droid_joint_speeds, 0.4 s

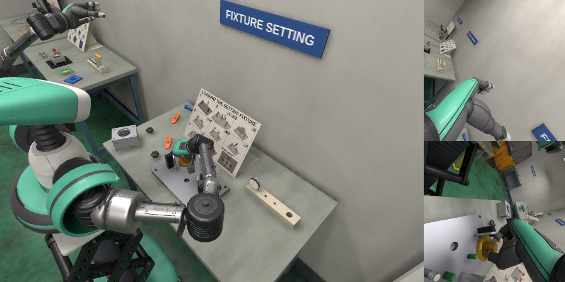R joints 92 55 -99 110 122 -49 -89, 425 -66 166, 34 23 -91, -51 86 3, 7, tips 14 32 124, 15 63 125, 7 45 62, -10 43 56, -22 42 50. L joints 32 109 30 127 67 -80 144, 382 334 693, 96 -25 -10, -25 -97 -4, 96, tips 15 12 123, 21 -106 124, 4 -106 125, -13 -107 122, -28 -104 102. Torso joints 330. Base. Camera 8 -691 963, 50 53 -68, 73 -68 0

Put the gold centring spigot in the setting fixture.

[-0.14, 0.16, -0.03, 0.11, -0.09, 0.14, -0.12, 1.00, 0.000, 0.000, 0.000, 0.000, 0.000, 0.000, 0.000, 0.000, 0.000, 0.000, 0.000, 0.000, 0.000, 0.000, 0.000, 0.00, 0.01, 0.01, 0.00, 0.01, 0.00, 0.01, 0.00, 0.000, 0.000, 0.000, 0.000, 0.000, 0.000, 0.000, 0.000, 0.000, 0.000, 0.000, 0.000, 0.000, 0.000, 0.000, 0.000, 0.000, 0.000, 0.000]
